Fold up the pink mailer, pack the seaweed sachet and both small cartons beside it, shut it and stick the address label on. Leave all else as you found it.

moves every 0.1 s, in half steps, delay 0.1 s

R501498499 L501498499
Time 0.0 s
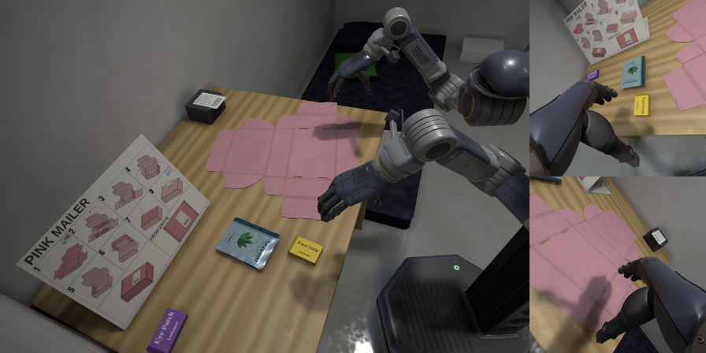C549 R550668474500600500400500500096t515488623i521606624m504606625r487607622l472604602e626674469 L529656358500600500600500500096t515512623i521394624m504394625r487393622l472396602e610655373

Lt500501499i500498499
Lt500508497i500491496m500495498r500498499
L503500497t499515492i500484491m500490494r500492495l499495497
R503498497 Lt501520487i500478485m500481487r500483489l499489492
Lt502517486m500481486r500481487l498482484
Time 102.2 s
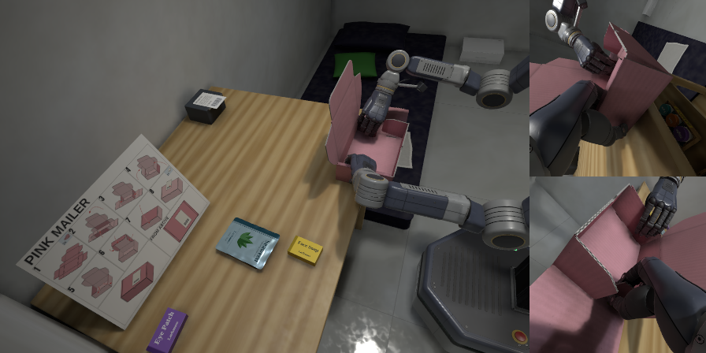C549 R568706468477597506458496409000t520543622i521555627m505552624r488548620l473547609e657673466 L545703416468586540451522415011t515465624i521440626m504438626r488436622l473435609e615677352

Lt500496500i500501499
Lt500496500i500501499l500499500
Lt500496500
Lt500493497i500507498m500503499r500501500
Lt502479490i499515495m500507497r500503499l500501500
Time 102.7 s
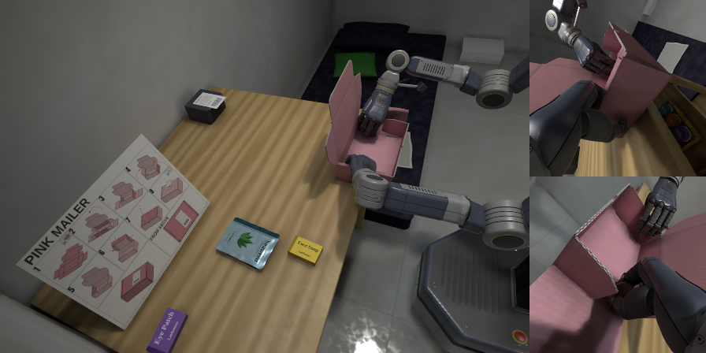C549 R568706468477597506458496409000t520543622i521555627m505552624r488548620l473547609e657673466 L544703416468586540451522415008t515461625i521438626m504437626r488436622l473434609e615677352

Lt504467481i499522491m500511495r500505498l500502500
Lt505465480i499523490m500511495r500505498
Lr500504499
L499506503495496504500l500502500
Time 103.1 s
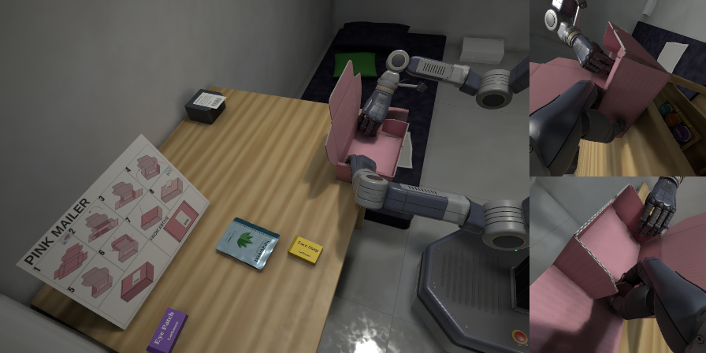C549 R568706469477597506458496409000t520543622i521555627m505552624r488548620l473547609e657673466 L545703416468586540451521415003t514458623i517441625m504439625r488437621l472434609e615677352

L496512502490490513500
L496520502484486520500
L494528502480484519500
L493536503478484515500
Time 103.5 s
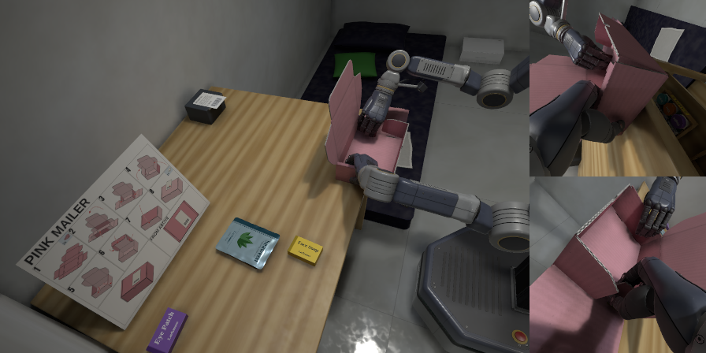C549 R568706469477597507458496409000t520543622i521555627m505552624r488548620l473547609e657673466 L545704416456584531455509411003t513458623i516440625m503439625r487438621l472436609e619679352

R506538510503502492500 L493544503478482514500
L492548501484486513500i504522491r501504499l500502500
L492550497496494512500
R505538511 L491550495503500507500
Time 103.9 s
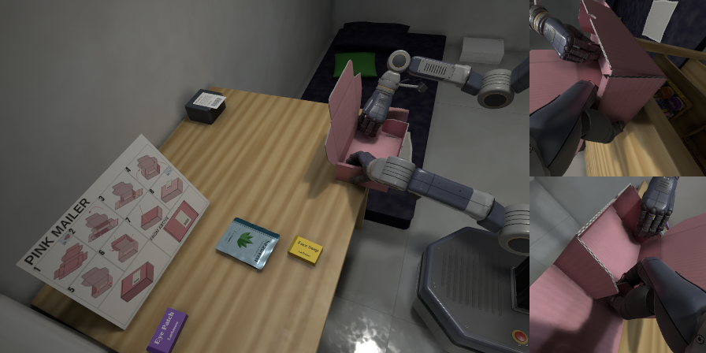C549 R568706469476597507458497409000t520543622i520555627m505552625r488548621l473547609e657673466 L545704416442580519464496407003t512458623i516441625m503440624r488439621l472437609e625681351

hold
Lr500504499l500502500
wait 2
L490548498t508472486i504518494m501508498r500503499
L490552498t506480491i504513496m501506499r500502499
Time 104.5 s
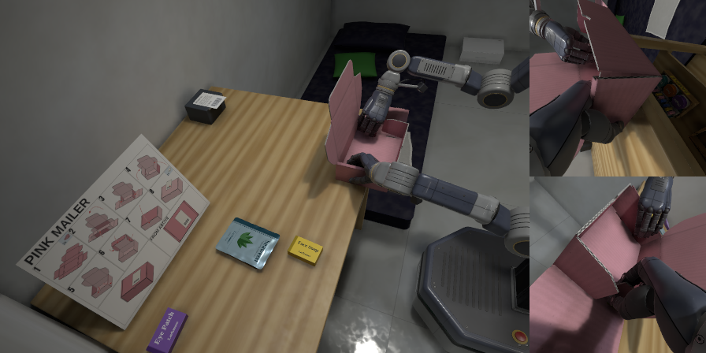C549 R568706469476597507458496409000t520543622i521555627m505552625r488548621l473547609e656673466 L545705416440576522463498407003t511458623i516441625m503440624r488439621l472439609e628682349

L490552498t506484494i504511497m501504499
Lt506488496i502510497r500501500
Lt506490497i501508498m500503499
Lt505491497i500507498r501500500
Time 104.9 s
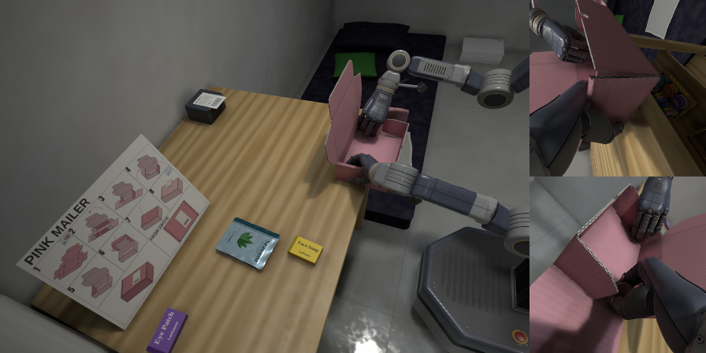C549 R568706469477597507458496409000t520543622i521555627m505552625r488548621l473547609e656673466 L544706416440577521464498407004t511459623i520440625m504439625r487438621l472439609e627682349

Lt505492498m500502500
Lt504493498i500505499
L491546495t504494498m500501500
L491552495r499499500
L491558493i501504499
L491558493
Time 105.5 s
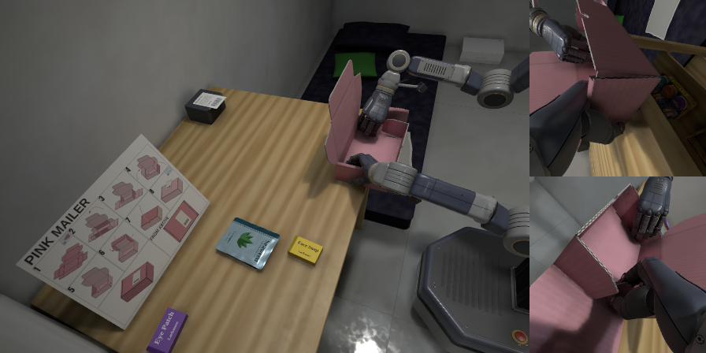C549 R568706469476597507458496409000t520543622i521555627m505552625r488548621l473547609e656673466 L545706416441578522464498407005t512461624i520442625m504440625r488438621l472439609e627682349

hold
hold
L491550493494502496500t502497499i501501500
L491540493494502492500t500499500i500500501m500499500
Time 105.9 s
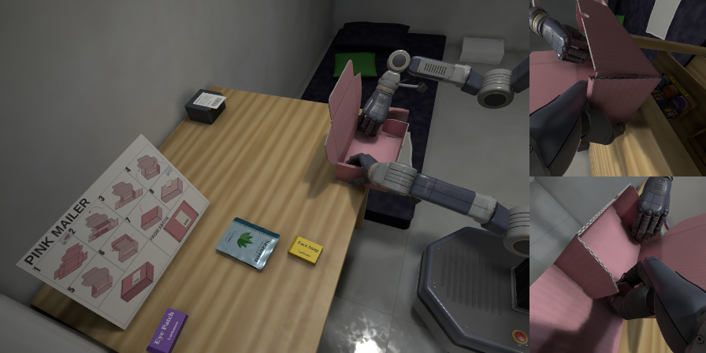C549 R568706469476597507458496409000t520543622i521555627m505552625r488548621l473547609e656673466 L544706417441578522464498407006t512462624i520442624m504440625r487437621l472440609e627682350

L491530495495502487500t500501500i500498500m500498500r500498500l500498500
L492522497495504487500t500503500i500497500m500497500r500497500l500497500
L492512497495504489500t500504500i500495500m500496500r500495500l500495500
L495504498495502489500t501509500i501491501m500494500r500494500l500492500
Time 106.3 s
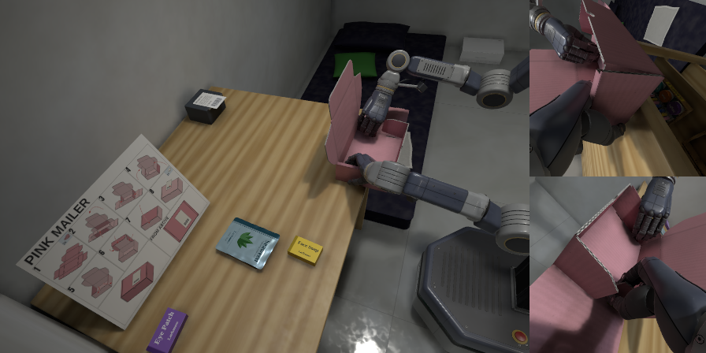C549 R568706469477597507458496409000t520543622i521555627m505552625r488548620l473547609e657673466 L544706416448583522461500408010t512464624i519441624m504437625r487435621l472437609e624681351

L496502502497502493500t502508500i501490501m500496500r500497500
Lt503507500i502491501r500500501
Li502493501
L499504503500500500500t501502501r500501500
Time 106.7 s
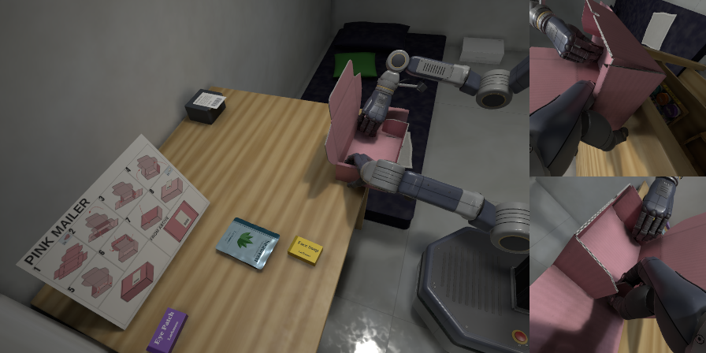C549 R568706469477597507458497409000t520543622i521555627m505552624r488548620l473547609e657673466 L544706416451585521461500408026t514473624i520431625m504432625r487431622l472430609e621680352

Li502496502
Lm500501500
L499508503t501500500
L499518503
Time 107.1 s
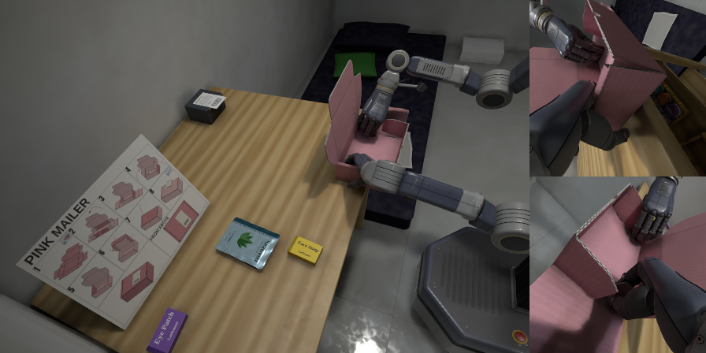C549 R568706469477597507458497409000t520543622i521555627m505552624r488548620l473547609e657673466 L544706416451585521461501408028t514474625i521431626m504431625r487432621l472430609e621680352

L499528503m501502501
L499538503m501502500
L498544501
L497544499
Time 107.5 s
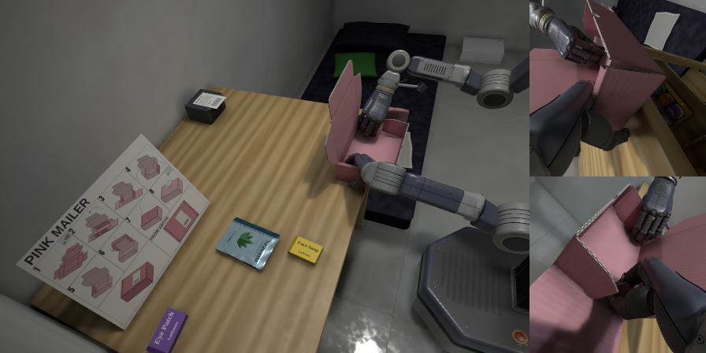C549 R568706469477597507458497409000t520543622i521555627m505552624r488548620l473547609e657673466 L544706416451584523460502408026t515474624i521433625m504433626r487432621l472430609e622680351

Li502493502
hold
Li503492502m499501500
hold
Li504491503
L496544500
L496550500i504491503m500500499
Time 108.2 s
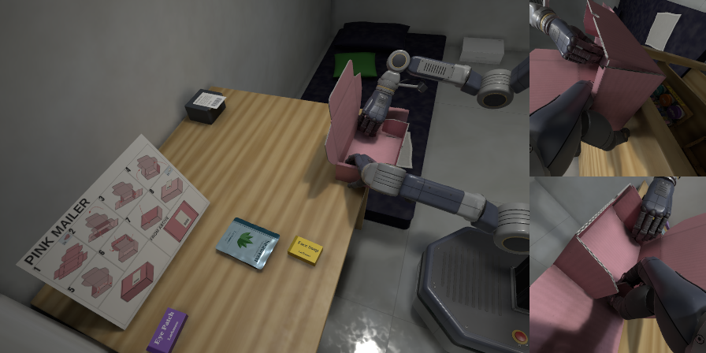C549 R568706469477597507458497409000t520543622i521555627m505552625r488548621l473547609e657673466 L544706417451584524460503408026t515474624i520433624m504433626r487432621l472430609e622680351

L497558499i504490503
Li504489503
L495560498
Li505488503
Li505487503m500500501
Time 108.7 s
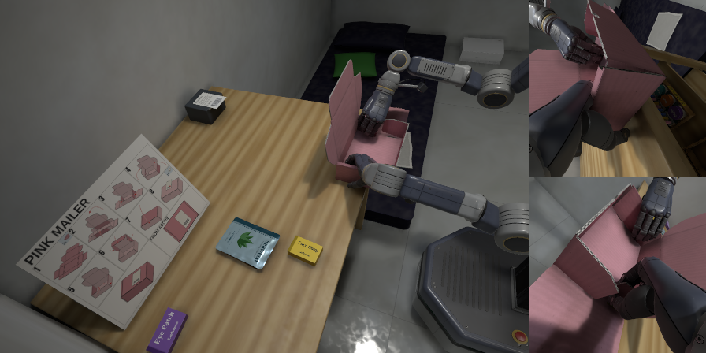C549 R568706469476597507458497409000t520543622i521555627m505552625r488548621l473547609e656673466 L544706417450583525460504408025t515474624i520434624m504433625r487432621l472430609e622680351

hold
Li505486503
L497558499
L497550497493502494500i506485504
L497540497497506493500i506485503e499498507
L497528497499508492500i506485503
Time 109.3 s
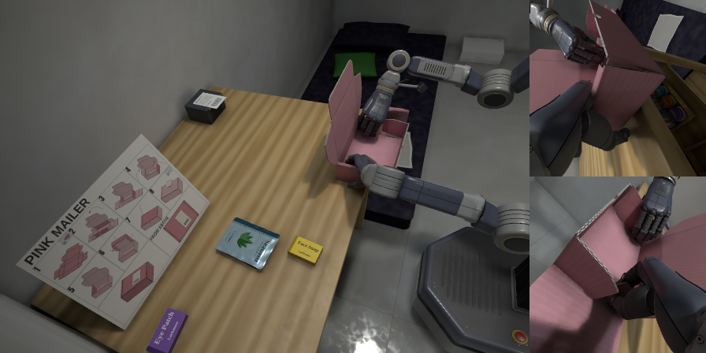C549 R568706469477597507458497409000t520543622i521555627m505552625r488548621l473547609e656673466 L544706416452584527459506409026t515474624i521433625m504433626r487432621l472430609e621680351

L499520498501508491500m500500499
L499510498505508491500i505485502
L498500496507510491500
L498492494508510492500i503493500m501503499
